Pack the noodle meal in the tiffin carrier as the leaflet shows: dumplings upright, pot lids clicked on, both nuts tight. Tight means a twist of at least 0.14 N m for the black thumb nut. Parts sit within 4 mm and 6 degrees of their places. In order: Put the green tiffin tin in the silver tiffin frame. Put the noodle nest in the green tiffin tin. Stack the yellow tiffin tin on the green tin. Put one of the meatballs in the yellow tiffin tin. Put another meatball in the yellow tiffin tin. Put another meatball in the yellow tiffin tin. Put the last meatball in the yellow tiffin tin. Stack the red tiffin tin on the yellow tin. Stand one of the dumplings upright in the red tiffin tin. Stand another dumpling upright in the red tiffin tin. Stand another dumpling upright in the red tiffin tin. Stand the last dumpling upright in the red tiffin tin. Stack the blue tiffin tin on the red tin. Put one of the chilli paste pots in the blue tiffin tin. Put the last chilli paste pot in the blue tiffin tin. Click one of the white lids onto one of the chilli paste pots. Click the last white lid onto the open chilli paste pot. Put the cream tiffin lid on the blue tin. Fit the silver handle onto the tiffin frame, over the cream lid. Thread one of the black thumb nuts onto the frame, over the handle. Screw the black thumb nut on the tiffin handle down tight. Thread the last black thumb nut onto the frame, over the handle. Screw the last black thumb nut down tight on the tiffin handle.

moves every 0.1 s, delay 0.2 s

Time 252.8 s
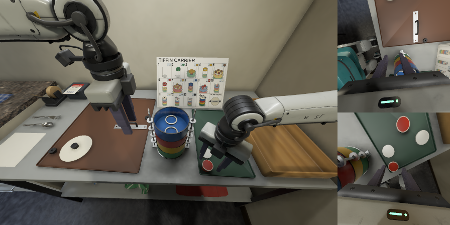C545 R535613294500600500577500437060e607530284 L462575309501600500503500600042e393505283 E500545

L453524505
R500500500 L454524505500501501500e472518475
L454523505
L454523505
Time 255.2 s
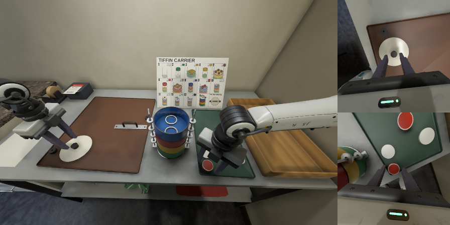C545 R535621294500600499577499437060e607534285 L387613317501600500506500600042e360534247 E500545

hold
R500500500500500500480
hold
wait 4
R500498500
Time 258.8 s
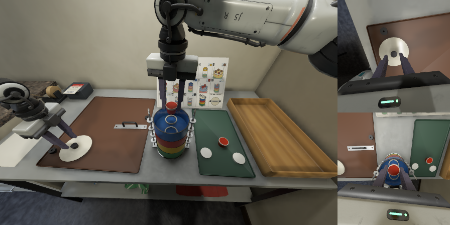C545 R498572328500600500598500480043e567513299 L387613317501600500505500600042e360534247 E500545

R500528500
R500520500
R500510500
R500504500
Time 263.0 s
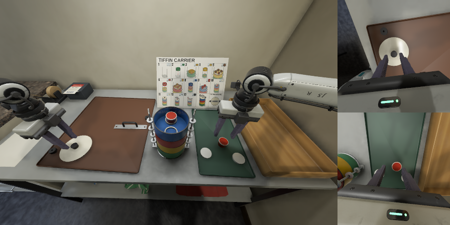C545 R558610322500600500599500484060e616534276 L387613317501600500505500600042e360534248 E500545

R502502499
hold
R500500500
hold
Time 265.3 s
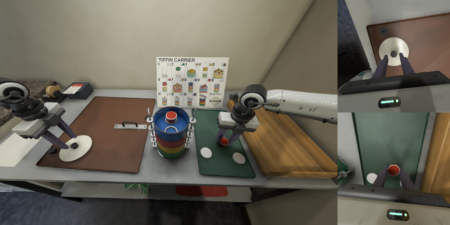C545 R560621321500600500599500484043e616537275 L387613317501600500506500600042e360534247 E500545

R474464487
R469462484
R468463483500501500500
R468464483
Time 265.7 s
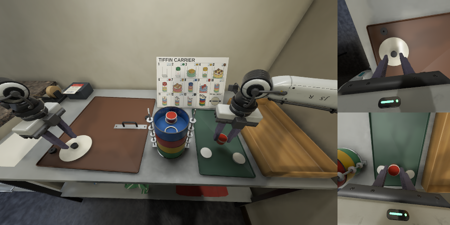C545 R551607316500600500599500484043e615532277 L387613317501600500506500600042e360534247 E500545

R468464484
R468463484499500500500e479477514
R468463484499501500500e477475513
R468464485e475476512
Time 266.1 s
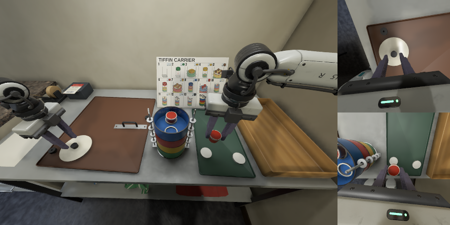C545 R536590309500600501598500483043e608525282 L387613317501600500506500600042e360534247 E500545

R466466486
R462468492
R459473500
R457483512500501501500
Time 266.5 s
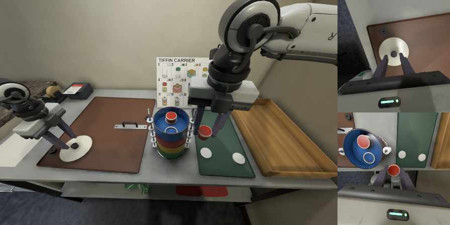C545 R521574303501600500598499482043e596514288 L387613317501600500506500600042e360534248 E500545

R458493521e459493513
R467501521e466497510
R477507517
R487510511
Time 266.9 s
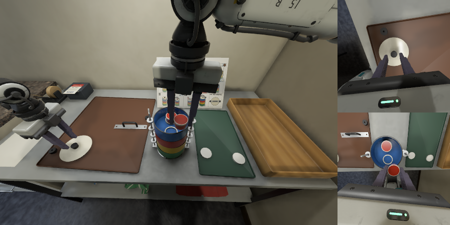C545 R503568309501600500598499481043e578508295 L387613317501600500506500600042e360534247 E500545

R494510505
R498506502
R500503500
hold
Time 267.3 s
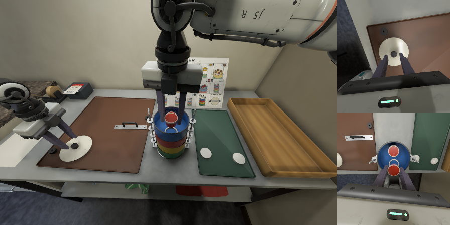C545 R498572312500600500598500481043e571510297 L387613317501600500506500600042e360534247 E500545

hold
hold
R501509500
R501518500
R501525500
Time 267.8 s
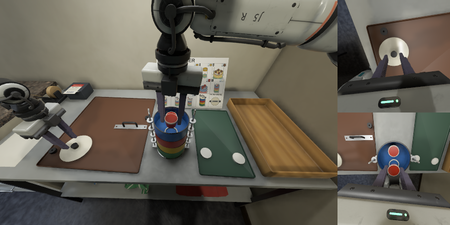C545 R498572312500600500598500481043e571510297 L387613317501600500506500600042e360534248 E500545

R500527500
R500520500
R500510500
R500504500500501500500
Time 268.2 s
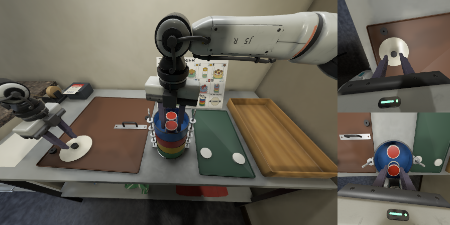C545 R498583312500600500598500481043e572515299 L387613317501600500506500600042e360534247 E500545

R500501500
hold
hold
R500501500500500500505
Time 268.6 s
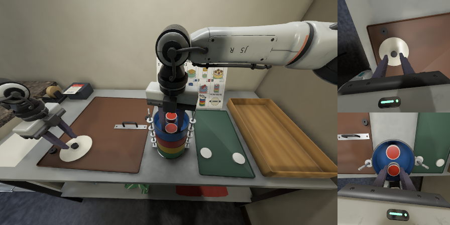C545 R498585313500600500598500480043e572516299 L387613317501600500505500600042e360534248 E500545

hold
hold
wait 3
R500491500
R500475500
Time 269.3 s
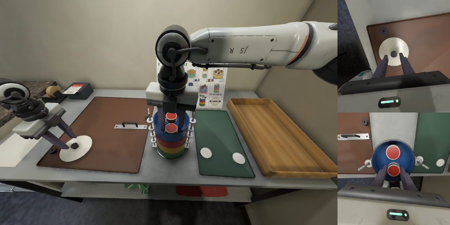C545 R498585312500600500598500480048e572517299 L387613317501600500506500600042e360534247 E500545

R500471500
R500481499
R500491500
R500496500
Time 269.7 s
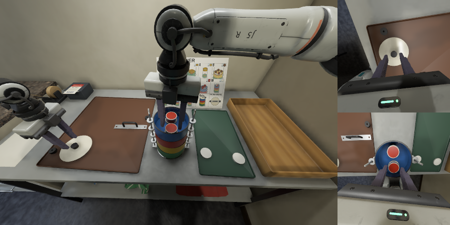C545 R498577313500600500598500480048e572513298 L387613317501600500506500600042e360534248 E500545

hold
hold
hold
R510496493500504500518e510494495
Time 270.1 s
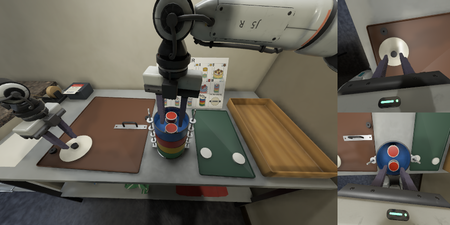C545 R498574312500600500598500480048e572512298 L387613317501600500506500600042e360534248 E500545

R522492486500508500500e522491490
R534489480500512500500e534492486
R543489479499516500500e542494481
R547493486499518500500
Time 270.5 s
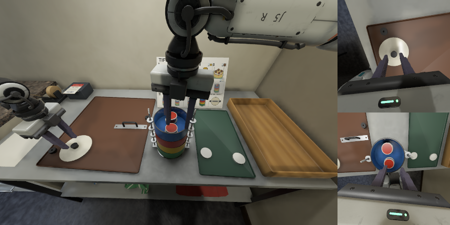C545 R505572308500600500596500472048e577509296 L387613317501600500506500600042e360534248 E500545

R547500496499519499500
R544510507499519499500
R539519515499519499500
R531530515500519499500
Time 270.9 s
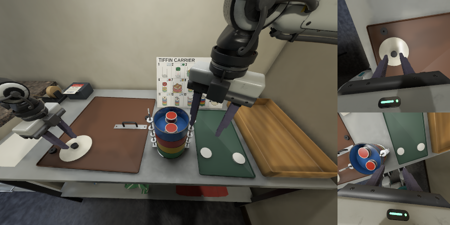C545 R525570304500600500584500446066e596509287 L387613317501600500506500600042e360534248 E500545

R522540511500518499500e517516493
R512548506500517500500e509516498
R505552503500517500500
R502554501500517500500
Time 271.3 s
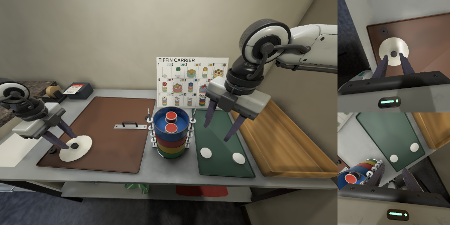C545 R537586309500600500565500424066e606517282 L387613317501600500506500600042e360534247 E500545

R501553501501516500500
R500544500501513500500
R499532500501510500500
R500521500500507500500
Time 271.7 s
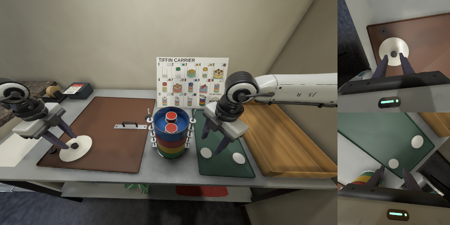C545 R538609310500600499544499410066e607527284 L387613317501600500505500600042e360534247 E500545

R500513500500504500500
R500507500500502500500
hold
R500500500
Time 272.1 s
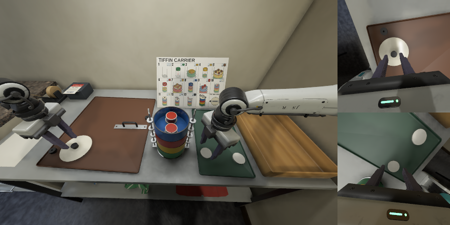C545 R538618310500600499536499407066e606532285 L387613317501600500506500600042e360534247 E500545

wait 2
R500508500
R500516500e499504502
R500518500
R500515501
